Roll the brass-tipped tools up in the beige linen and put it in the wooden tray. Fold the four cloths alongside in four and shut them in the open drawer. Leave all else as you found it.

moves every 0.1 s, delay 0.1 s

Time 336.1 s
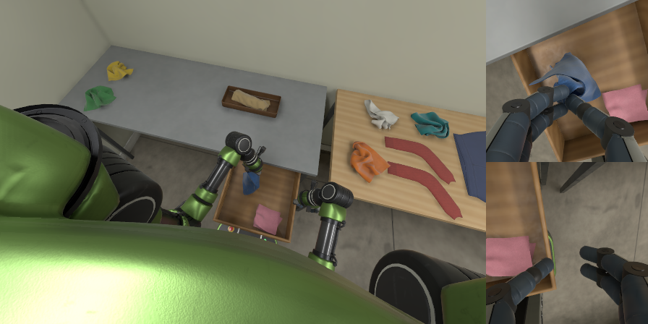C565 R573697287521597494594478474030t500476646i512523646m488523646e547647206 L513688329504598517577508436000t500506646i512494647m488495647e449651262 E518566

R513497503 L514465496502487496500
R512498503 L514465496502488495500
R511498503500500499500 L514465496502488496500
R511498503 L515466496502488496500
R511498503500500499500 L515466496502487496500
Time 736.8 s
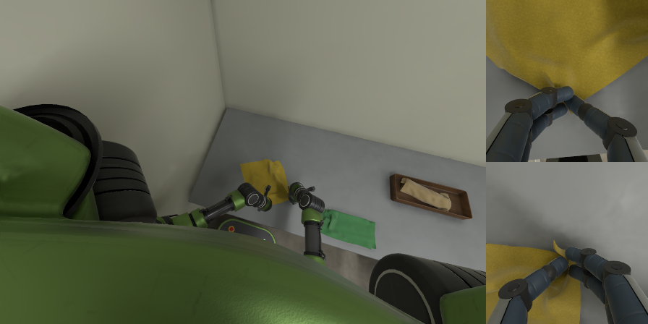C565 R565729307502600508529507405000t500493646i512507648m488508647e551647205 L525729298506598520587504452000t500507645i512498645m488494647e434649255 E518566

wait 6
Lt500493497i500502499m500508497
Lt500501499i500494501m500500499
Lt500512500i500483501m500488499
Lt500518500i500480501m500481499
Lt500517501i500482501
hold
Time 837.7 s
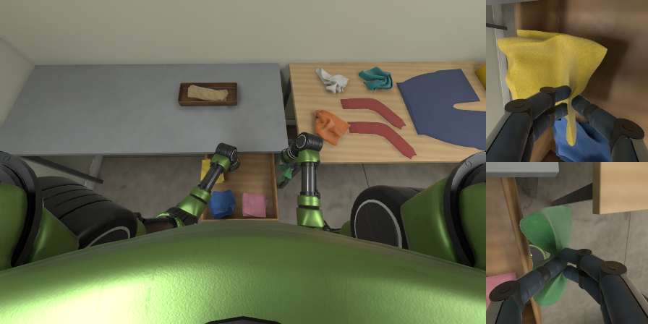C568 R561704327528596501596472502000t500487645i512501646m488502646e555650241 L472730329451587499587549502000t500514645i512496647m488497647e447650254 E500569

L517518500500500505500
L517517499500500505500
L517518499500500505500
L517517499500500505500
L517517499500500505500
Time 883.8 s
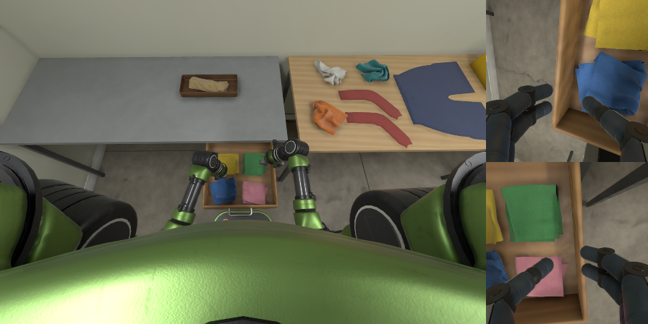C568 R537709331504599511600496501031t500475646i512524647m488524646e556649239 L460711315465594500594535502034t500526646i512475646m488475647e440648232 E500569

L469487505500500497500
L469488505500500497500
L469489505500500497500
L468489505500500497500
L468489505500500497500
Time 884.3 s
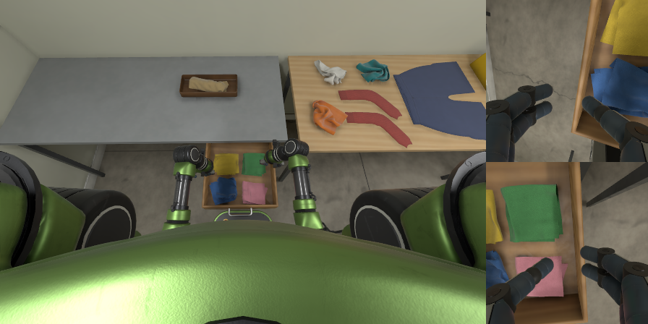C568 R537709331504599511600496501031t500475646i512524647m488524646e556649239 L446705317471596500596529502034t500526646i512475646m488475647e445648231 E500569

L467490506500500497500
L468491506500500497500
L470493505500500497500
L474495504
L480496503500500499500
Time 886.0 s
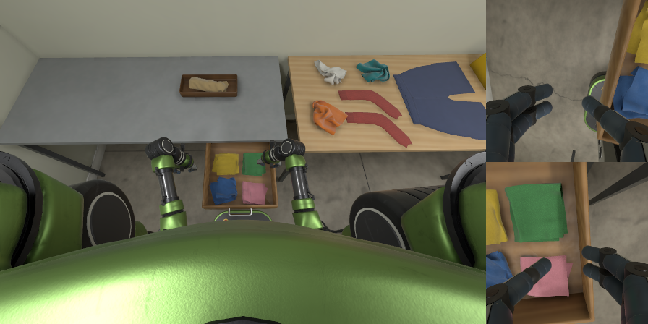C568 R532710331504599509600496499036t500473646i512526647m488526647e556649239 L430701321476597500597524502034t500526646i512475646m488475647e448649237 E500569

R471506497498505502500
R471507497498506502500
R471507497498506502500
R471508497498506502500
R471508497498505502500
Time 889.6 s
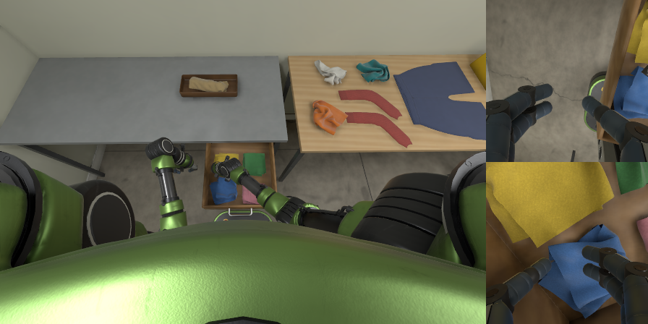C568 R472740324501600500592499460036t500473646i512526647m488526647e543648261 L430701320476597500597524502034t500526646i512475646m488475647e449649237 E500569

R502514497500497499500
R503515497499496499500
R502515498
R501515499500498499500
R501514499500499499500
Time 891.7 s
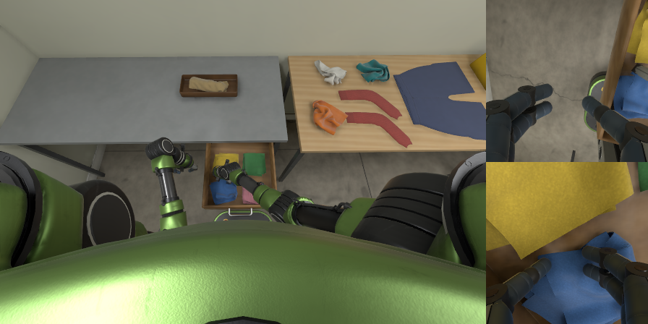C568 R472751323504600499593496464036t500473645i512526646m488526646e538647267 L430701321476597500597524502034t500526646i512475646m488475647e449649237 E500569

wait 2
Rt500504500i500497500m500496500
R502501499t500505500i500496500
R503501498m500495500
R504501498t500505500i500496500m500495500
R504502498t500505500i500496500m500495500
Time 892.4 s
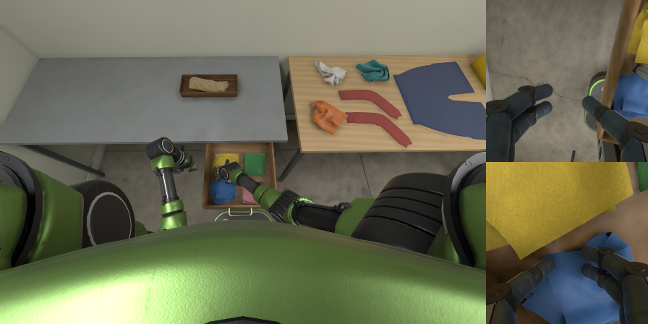C568 R473751323504600499593496464028t500478645i512523646m488523646e538647267 L430701321476597500597524502034t500526646i512475646m488475647e449649237 E500569

R504501498i500496500m500495500
R504501498t500505500i500496500m500495500
R504502498t500505500m500495500
R504502498t500505500i500496501m500495500
R504502497t500505500m500495500
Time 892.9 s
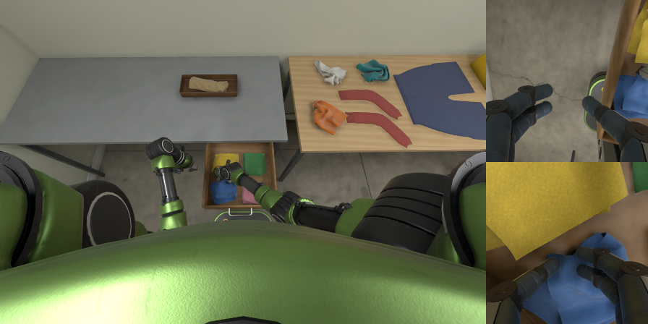C568 R474751322504600499593496464017t500484646i512518646m488517646e539647266 L430701321476597500597524502034t500526646i512475646m488475647e449649238 E500569

R504502497t500506500i500496500
R504502497t500506500i500495500m500495500
R504502497t500507499i500495500
R504502497t500501499i500495500m500496500
R504502497t500501499i500494500m500495500
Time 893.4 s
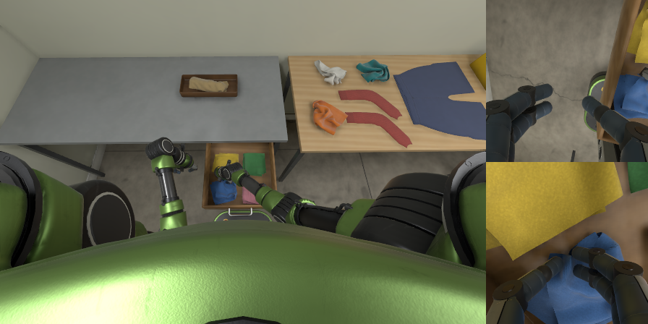C568 R475751322504600499593496464009t500487647i512514647m488513646e540647265 L430701321476597500597524502034t500526646i512475646m488475647e449649238 E500569

Ri500494500
Ri500494500m500496501
R502502498i500493499m500495500
Ri500499499m500495500
Rt500506498i500496498m500498499
R501502499t500510496i500494497m500496498
Rt500513495i500491497m500494497
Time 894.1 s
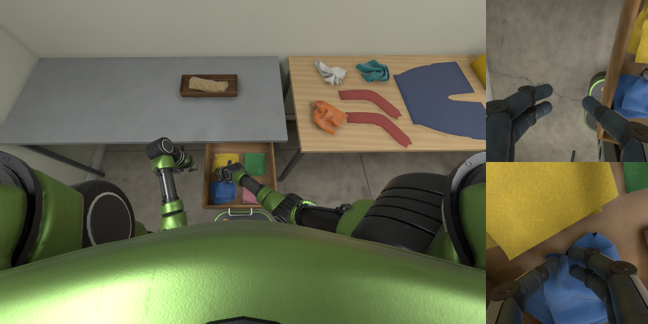C568 R476751322504600499593496464008t500484647i512510647m488509647e541648264 L430701321476597500597524502034t500526646i512475646m488475647e449649238 E500569

hold
hold
hold
R501499498
R501497498
R501493497
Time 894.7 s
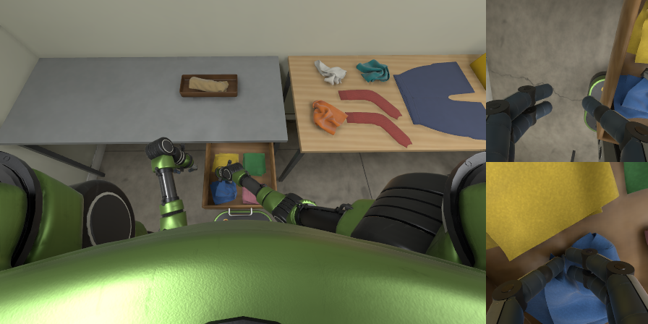C568 R476751322504600499593496464001t500489645i512507646m488506645e541647264 L430701321476597500597524502034t500526646i512475646m488475647e449649237 E500569

R500489496
R500485495
R499482495500500501500
R500481494
R500481494
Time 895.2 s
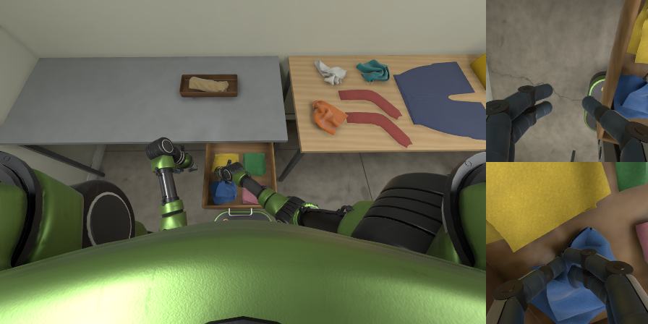C568 R476746320503600499593496464000t500490645i512505646m488507645e545649260 L430701320476597500597524502034t500526646i512475646m488475647e449649237 E500569

R500480494500499500500
R500480494
R499480494500499500500
R500481493500499500500
R500481493
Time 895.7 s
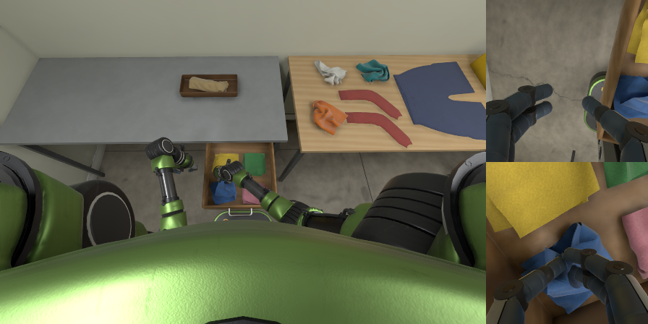C568 R475738318503600499594497465000t500490645i512505646m488506645e548649257 L430701320476597500597524502034t500526646i512475646m488475647e449649237 E500569

R500480494500498500500
R500480493
R500480493
R500481493500499500500
R500481493
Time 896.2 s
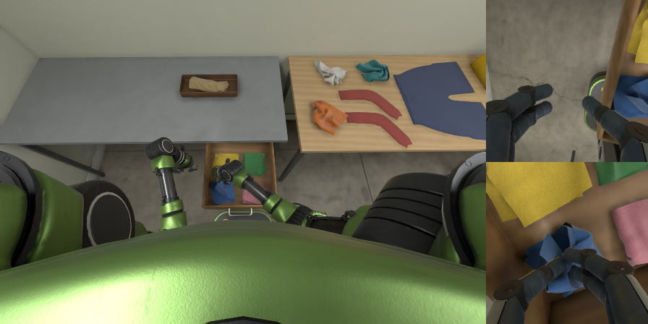C568 R475730316503600499594497467000t500490645i512505646m488506645e551650254 L430701321476597500597524502034t500526646i512475646m488475647e449649237 E500569

R500481493500498500500
R500481493
R500482493
R500484493
R500488494500499500500
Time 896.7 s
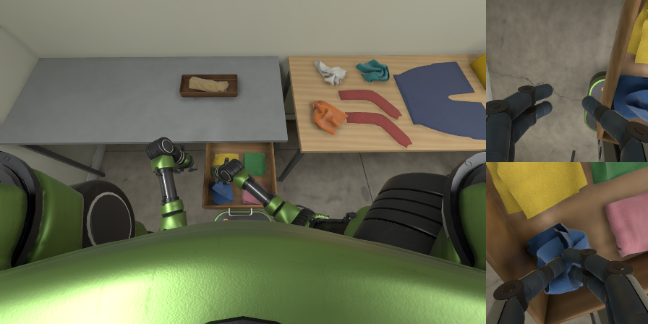C568 R475722313503600499595497469000t500490645i512505646m488506645e554650251 L430701321476597500597524502034t500526646i512475646m488475647e449649237 E500569

R501492496
hold
hold
R500498499
hold
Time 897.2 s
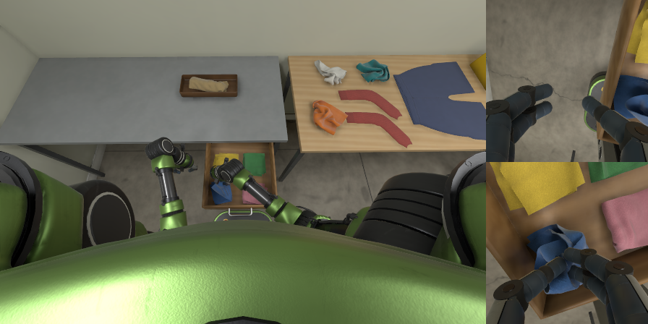C568 R475719312503600499595497470000t500490645i512505646m488506645e554650250 L430701321476597500597524502034t500526646i512475646m488475647e449649237 E500569

R500499499
hold
hold
hold
hold
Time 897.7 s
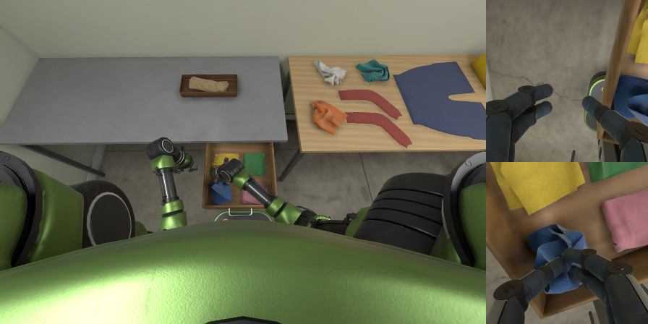C568 R475719312503600499595497470000t500490645i512505646m488506645e554650250 L430701321476597500597524502034t500526646i512475646m488475647e449649237 E500569

hold
R500497498
R500495498
R499490496
R499486495501500500500
R498481494
R498478493502500500500
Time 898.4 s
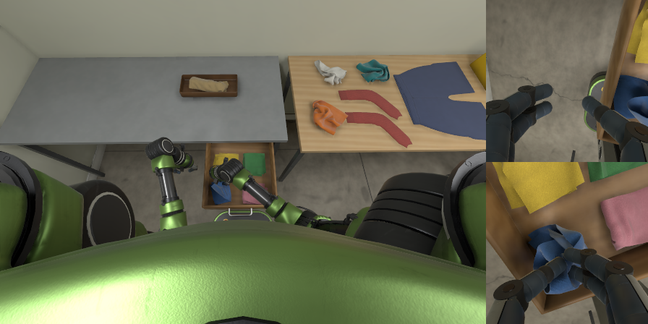C568 R474717311503600499595497469000t500491645i512505646m488506645e555650250 L430701321476597500597524502034t500526646i512475646m488475647e449649237 E500569

R499477492502500500500
R499476492502500500500
R500476493502500500500
R499475494
R500475495502500500500
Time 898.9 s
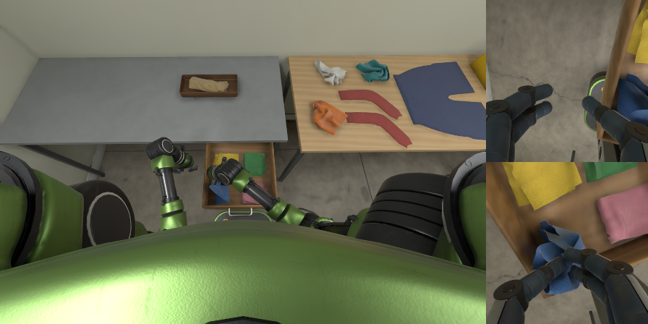C568 R474707308503600502595498469000t500491645i512505646m488506645e557650248 L430701321476597500597524502034t500526646i512475646m488475647e449649237 E500569

R500475495
R500475496502500500500
R500475497502500500500
R501475498502501500500
R502475498503501500500
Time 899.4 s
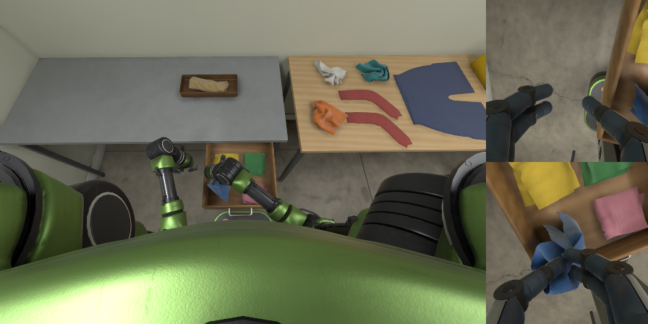C568 R473697307503600505595499469000t500491645i512505646m488506645e558650248 L430701321476597500597524502034t500526646i512475646m488475647e449649237 E500569

R502475498503501501500
R503475498503501501500
R505475499503502501500
R507475500504502501500
R508475500504502501500
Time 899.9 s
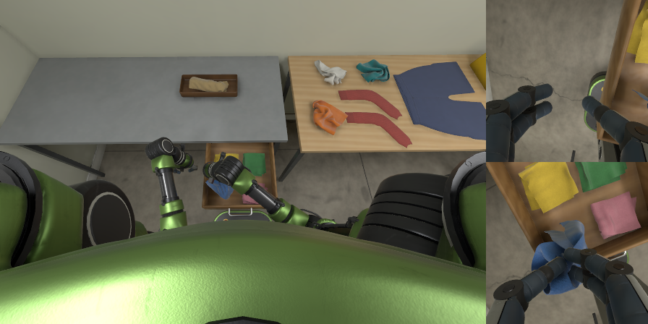C568 R474687307502600509595501468000t500491645i512505646m488506645e559650247 L430701321476597500597524502034t500526646i512475646m488475647e449649237 E500569

R508476500504501501500
R509477500503501501500
R510477500503501501500
R511477501503502501500
R512477501503502500500
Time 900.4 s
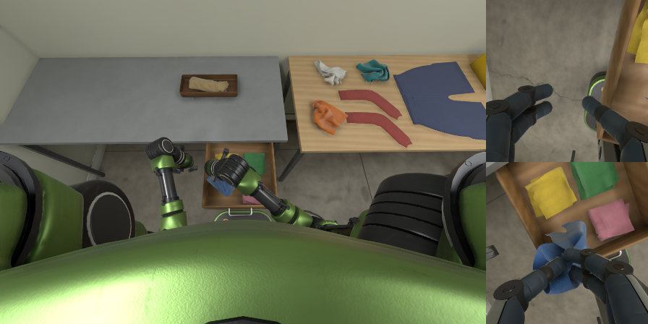C568 R478676307500599514594505466000t500491645i512505646m488506645e561650245 L430701321476597500597524502034t500526646i512475646m488475647e449649237 E500569

R512478502503502500500
R512478502503501500500
R511480502503501501500
R511482502503501501500
R509487501
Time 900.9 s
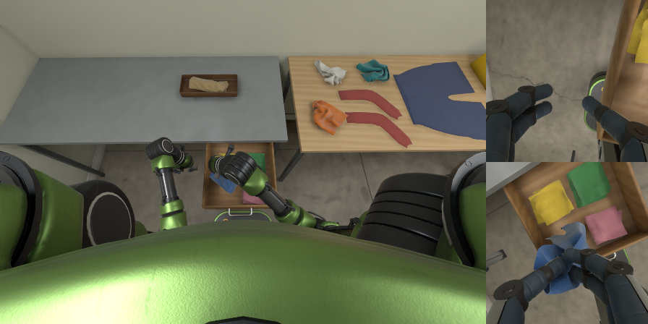C568 R482667308500598518593507464000t500491645i512505646m488506645e562650245 L430701321476597500597524502034t500526646i512475646m488475647e449649237 E500569

R506491501
R503495500501500500500
hold
hold
hold
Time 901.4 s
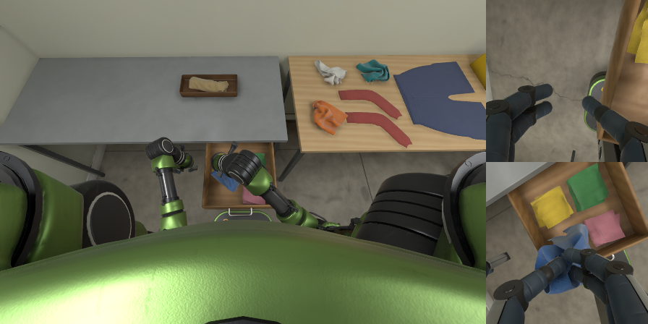C568 R485664309499598520593508464000t500491645i512505646m488506645e562650244 L430701321476597500597524502034t500526646i512475646m488475647e449649237 E500569

hold
R501498499 L500498499
R501493499e500494500 L500493499e500494499
R500485499e500485500 L500485499e500485499
R500476499e499477501 L501476499e500477499
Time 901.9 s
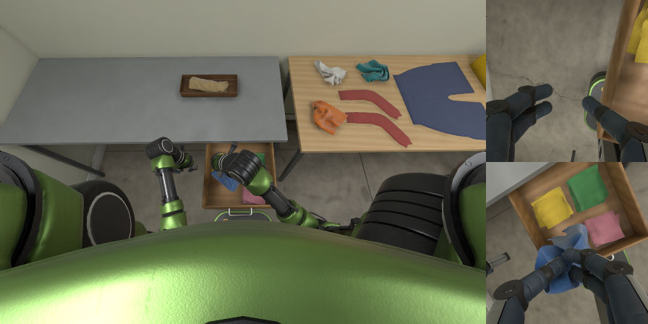C568 R485663309499598521593508464000t500491645i512505646m488506645e562650244 L430701321476597500597524502034t500526646i512475646m488475647e449650237 E500569

R500469499e498474502 L501469499e500473500
R501468499e498473502 L501468499e500473500
R501469499e499473501 L500469499e500473500
R501471499e499473501 L500471499e500473500
R500472499e500473500 L500472499e500473500
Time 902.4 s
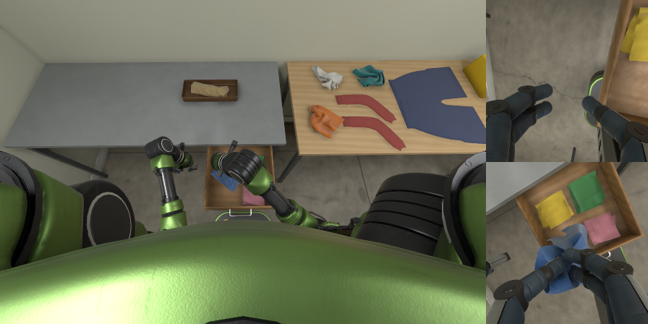C568 R485662309500598521593508464000t500491645i512505646m488506645e561651245 L430700321476597500597524502034t500526646i512475646m488475647e449650238 E500569

R500474499e500473500 L500473499e500473500
R500478499e502473498 L501478499e500473499
R500486499e503479498 L501486499e500479499
hold
R501498498
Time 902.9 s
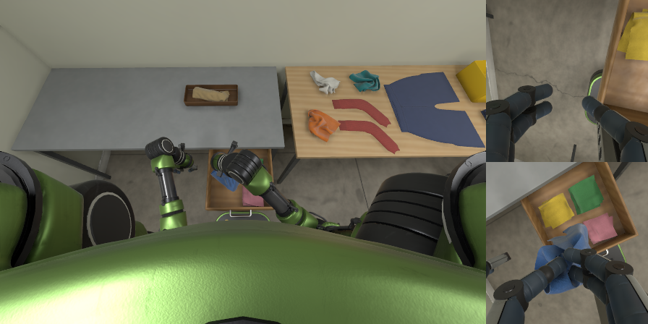C568 R485664309500598520593508464000t500491645i512505646m488506645e562650244 L430701321476597500597524502034t500526646i512475646m488475647e449650237 E500569

hold
hold
hold
hold
L500499499
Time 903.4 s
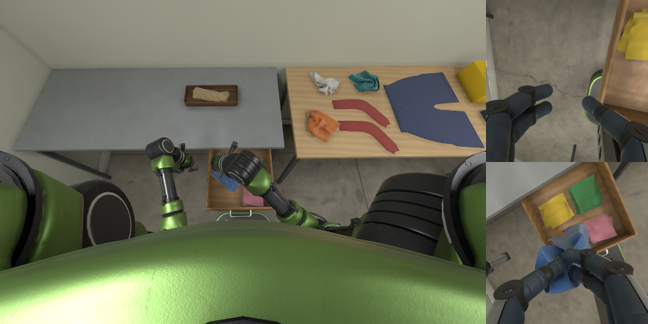C568 R485664309499598520593508464000t500491645i512505646m488506645e562650244 L430702320476597500597524502034t500526646i512475646m488475647e449649237 E500569

hold
hold
hold
hold
hold
hold
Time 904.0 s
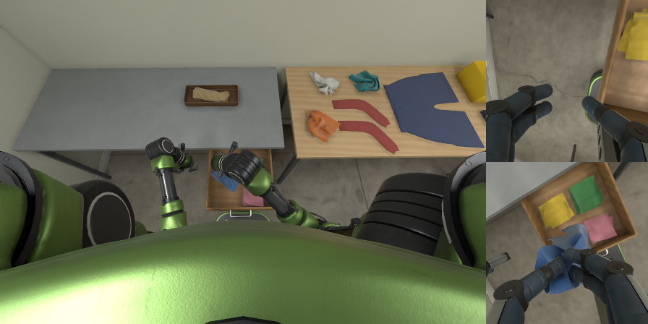C568 R485664309499598520593508464000t500491645i512505646m488506645e562650244 L430701321476597500597524502034t500526646i512475646m488475647e449649237 E500569

hold
hold
hold
B501504500
B502511500
B504519500
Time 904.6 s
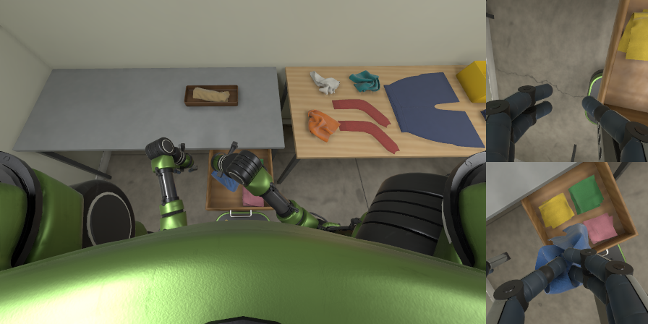C568 R484664309499598521593508464000t500491645i512505646m488506645e561650244 L429701321476597500597524502034t500526646i512475646m488475647e447649238 E500569

R496500500 B505527500
B507534500
B508541500
B509546500
B510551500
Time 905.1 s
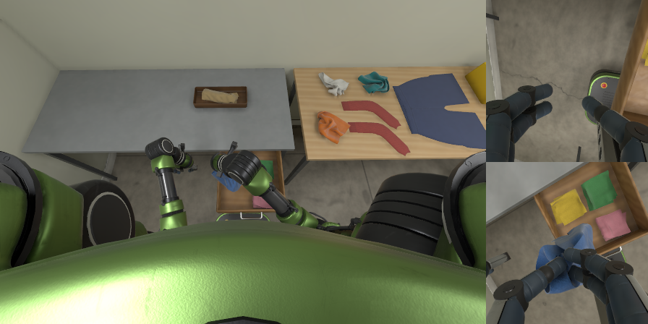C568 R484664309499598521593508464000t500491645i512505646m488506645e564650244 L429701321476597500597524502034t500526646i512475646m488475647e451649237 E500569

B511556500
B512560500
B512562500
B513564499
B513565499
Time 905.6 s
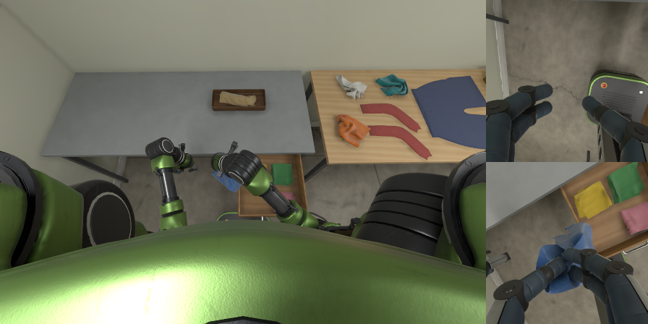C568 R485664309499598521593508464000t500491645i512505646m488506645e565650243 L429701321476597500597524502034t500526646i512475646m488475647e452649237 E500569

B513565500
B512564500
B512562500
L501499499 B512558500
B511554500
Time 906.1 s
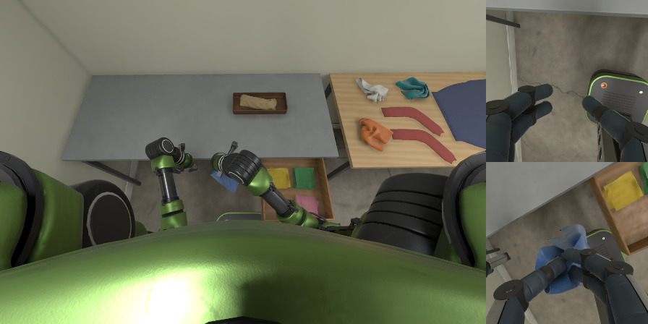C568 R485664309500598520593508464000t500491645i512505646m488506645e566650243 L430702321477597500597524502034t500526646i512475646m488475647e452649237 E500569

B510549500
B509544500
B508538500
B506531500
B504523500
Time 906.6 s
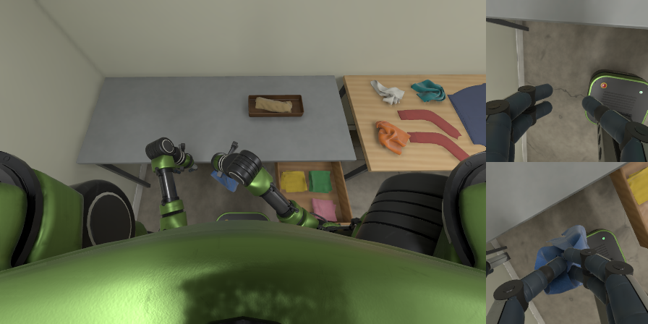C568 R485664309500598520593508464000t500491645i512505646m488506645e565650243 L430702320477597500597523502034t500526646i512475646m488475647e451649237 E500569

B503516500
B502508500
B501505500
B502509500
B506519500
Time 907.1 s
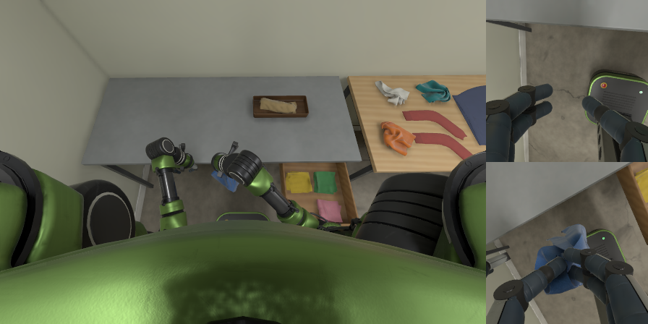C568 R485664309499598521593508464000t500491645i512505646m488506645e563650244 L430701321476597500597524502034t500526646i512475646m488475647e449649237 E500569

B509529500
B512538500
B514546500
B515552500
B517556499
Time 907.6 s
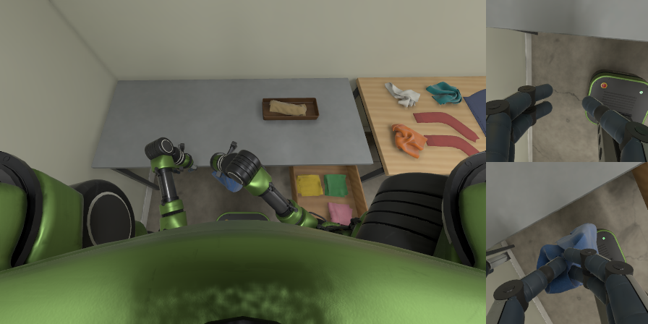C568 R484664309499598521593508464000t500491645i512505646m488506645e564650243 L429701321476597500597524502034t500526646i512475646m488475647e451649237 E500569

B518559499
B518561500
B518561500
B518559500
B517557500
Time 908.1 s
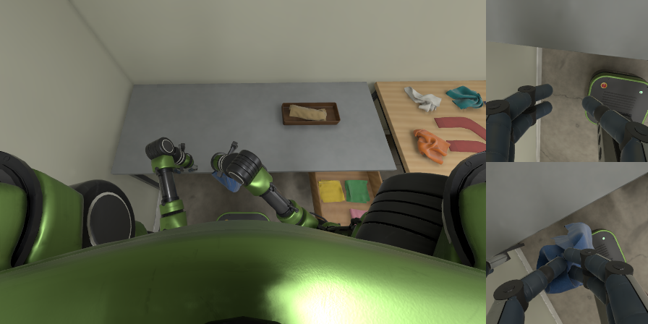C568 R485664309499598521593508464000t500491645i512505646m488506645e565650243 L430701321476597500597524502034t500526646i512475646m488475647e452649236 E500569

B516553500
B514546500
B512538500
B509531500
B507522500
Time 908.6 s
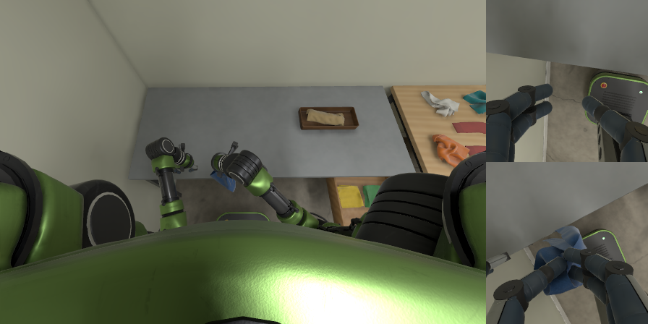C568 R486664309500598520593508464000t500491645i512505646m488506645e566650243 L431702320477597500597523502034t500526646i512475646m488475647e452649236 E500569

B504512500
hold
hold
hold
hold
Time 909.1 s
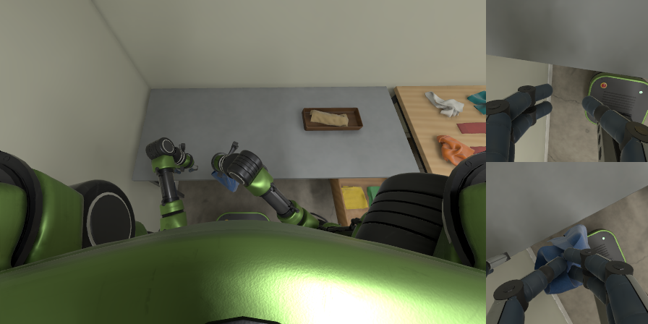C568 R485664309499598521593508464000t500491645i512505646m488506645e562650244 L430701321476597500597524502034t500526646i512475646m488475647e448649237 E500569

hold
hold
hold
hold
hold
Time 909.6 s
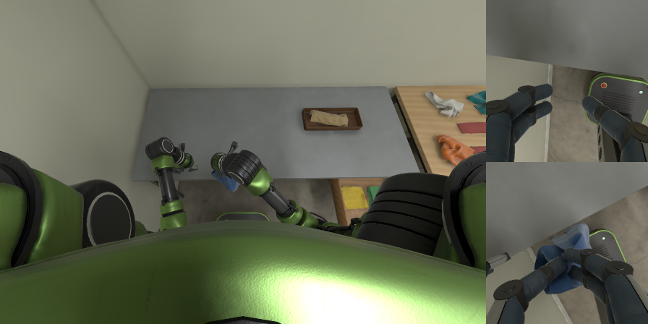C568 R485664309500598520593508464000t500491645i512505646m488506645e563650244 L430702321476597500597524502034t500526646i512475646m488475647e449649237 E500569

hold
hold
hold
hold
hold
